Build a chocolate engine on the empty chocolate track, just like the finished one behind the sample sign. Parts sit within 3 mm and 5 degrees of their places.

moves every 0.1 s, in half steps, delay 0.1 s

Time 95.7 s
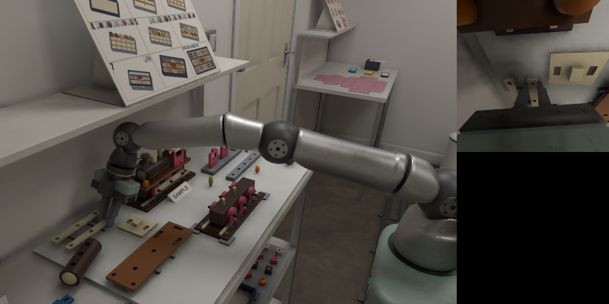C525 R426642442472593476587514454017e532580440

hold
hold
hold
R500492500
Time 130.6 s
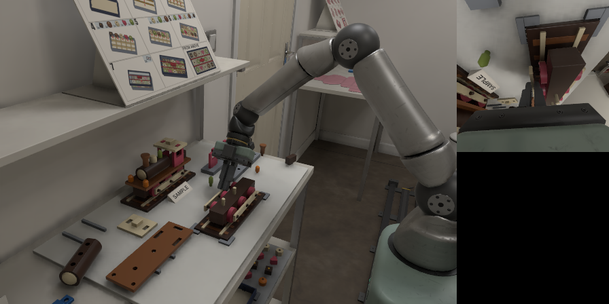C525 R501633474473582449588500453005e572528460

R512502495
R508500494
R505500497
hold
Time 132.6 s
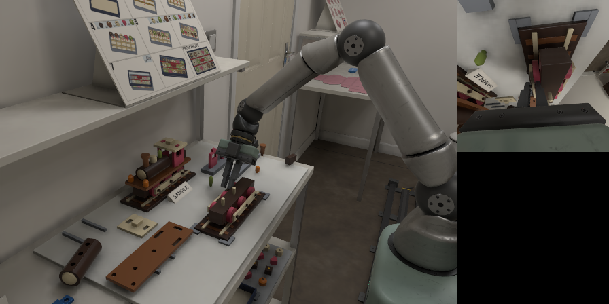C525 R504631473473582449588500453010e575526458

R516462500505500497540
R520482476511498497540
R523508458514498493540
R518516459512498493540
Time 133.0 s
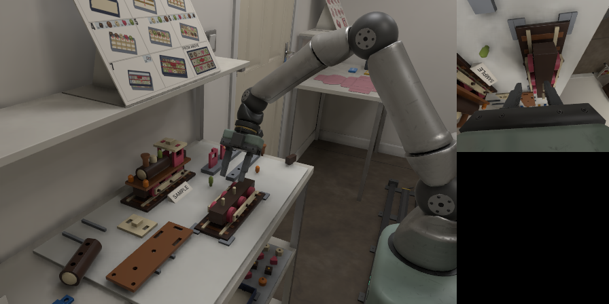C525 R507624472475585453588500453050e579521454

R514512477507500496500
R507506489504500499500
hold
hold
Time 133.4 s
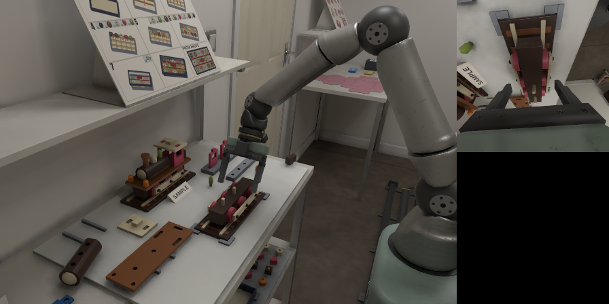C525 R510627466478588459589501454090e581519449

hold
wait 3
R500506500
R500512500
R502520500499500498500
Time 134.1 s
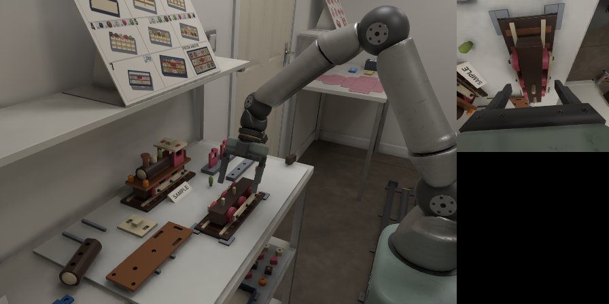C525 R510627466478588459589501454090e581519449

R502526500
R500528500
R500524500
R500516500
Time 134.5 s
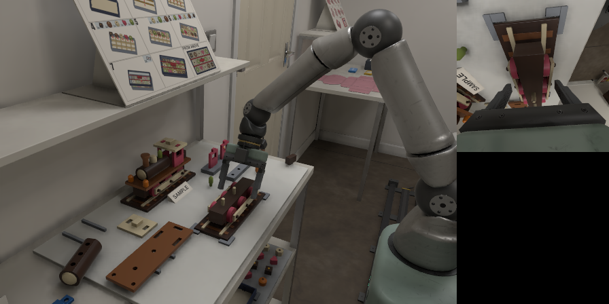C525 R511632466479588458589500454090e578521451

R500508500
R500504500
hold
hold
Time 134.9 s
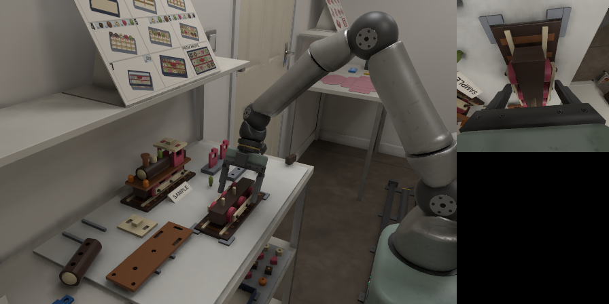C525 R511635466479588458589500454090e577522452

R500500500500500500492
hold
R500500500500500500492
hold
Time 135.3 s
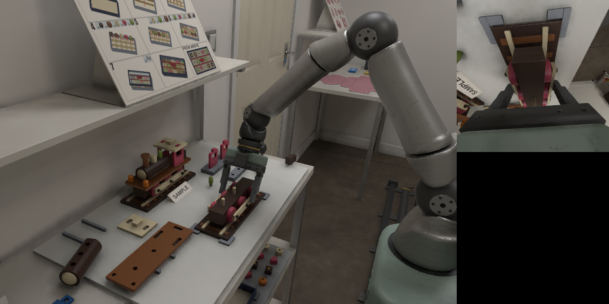C525 R511635466479588458589500454082e577522452

R500500500500500500508
hold
hold
hold
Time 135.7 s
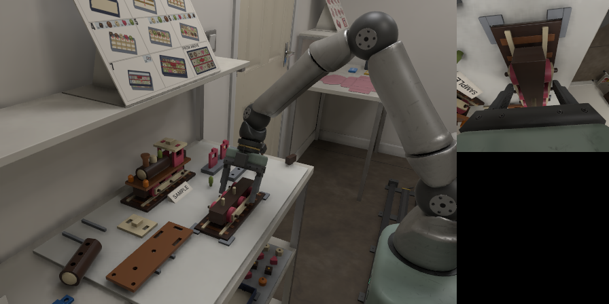C525 R511635466479588458589500454082e577522452

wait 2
R500494500
R500484500
R500472500
R499464498
R487458486504500499500
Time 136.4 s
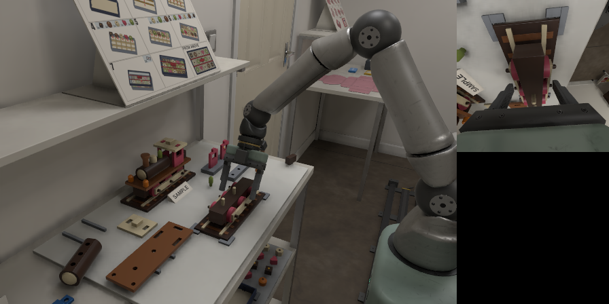C525 R511632466479588458589500454082e579521450

R474460473509500496500
R455476450512500493500
R438494435516500492506
R431508427519500490500
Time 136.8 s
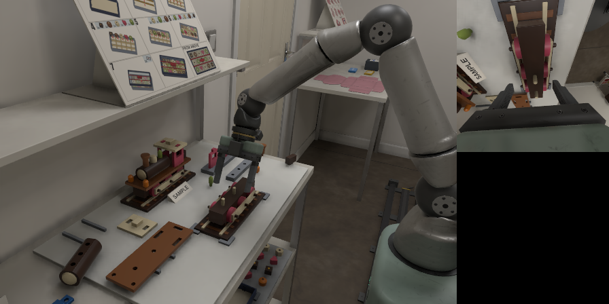C525 R505624460481591463589500454082e579518444

R432512426517500490500
R432514426516500492500
R432516426516500494500
R431520427516500494500
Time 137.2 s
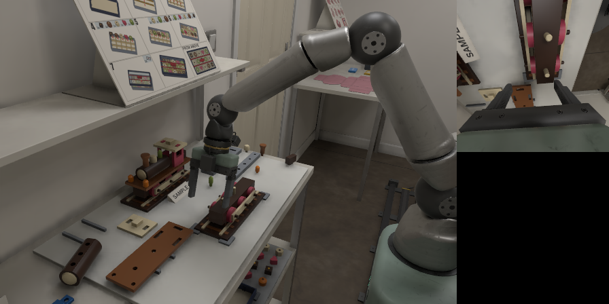C525 R490626444488596476589499454088e570522434

R433522428516500492500
R433524428516500492500
R435526428516500492500
R440526436516500494500
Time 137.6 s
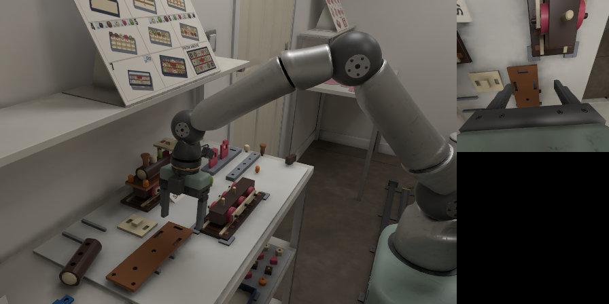C525 R475631428494599488589499454088e558531423

R447524446514500493500
R462520462512500495500
R477514476507500498500
R491506487
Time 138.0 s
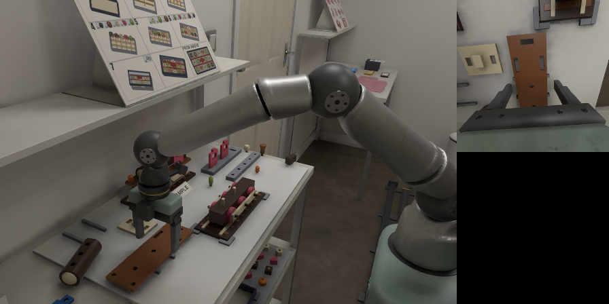C525 R464636416500600499589499454088e547543413

hold
R500500500500500500500
hold
hold
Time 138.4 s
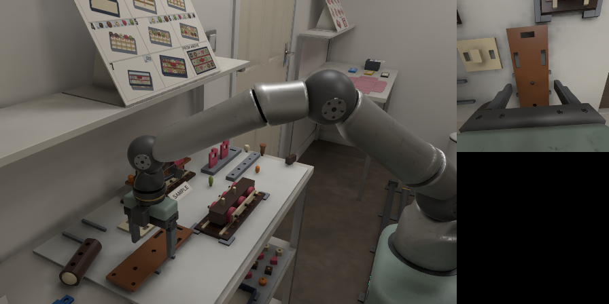C525 R462637415500600500589500454088e546545411

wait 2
R500508500
R498518500
R498524500
R498524500
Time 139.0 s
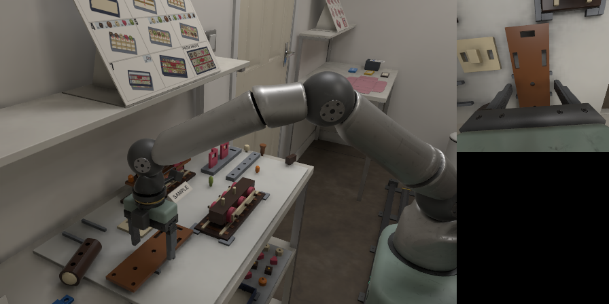C525 R462639414500600500589499454088e546545411

R500518500
R500510500
hold
hold
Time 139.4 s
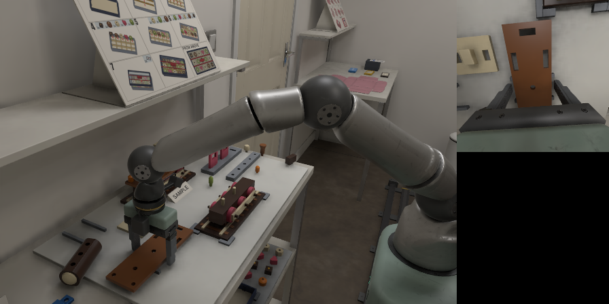C525 R462643414500600500589500454088e544547411

R500500500502500500479
hold
hold
hold
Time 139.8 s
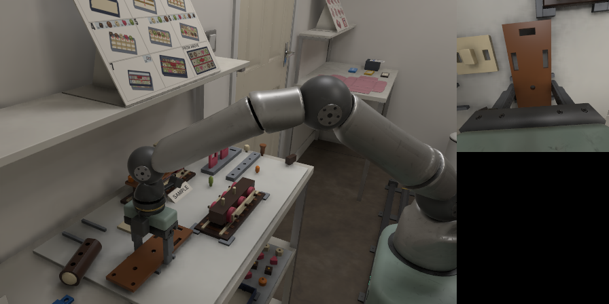C525 R462643414500600500589500454073e545547411

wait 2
R500492500
R500484500
R501466502
R506452510
R518436529
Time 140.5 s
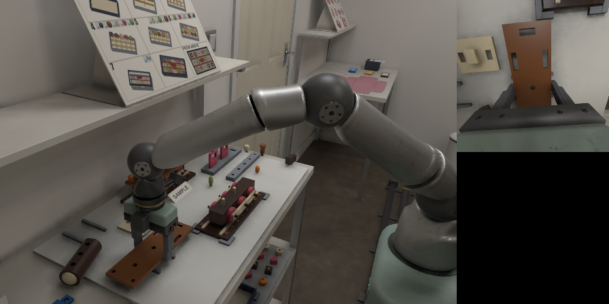C525 R462640414500600501589500454073e546545411

R533430551
R542436570
R548448580
R551460585
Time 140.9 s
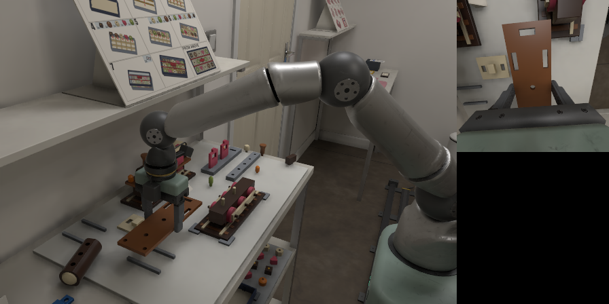C525 R468625425500600501589501454073e553535416

R553466585
R553474587
R554482590
R554490590
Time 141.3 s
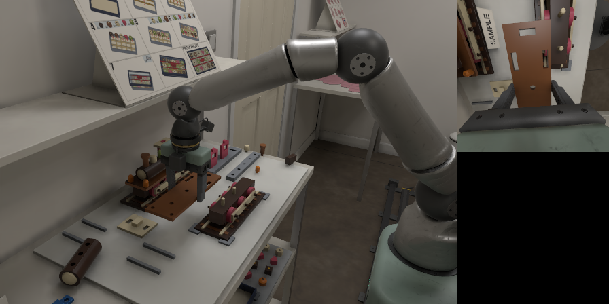C525 R480618444500600501589500454073e562527423

R555498588
R548512580
R541524568
R528526544
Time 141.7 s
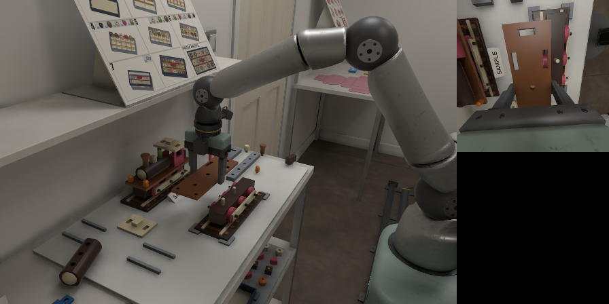C525 R492618463500600500589500454073e568523430

R515522522500500500500
R504512509
hold
R500500500
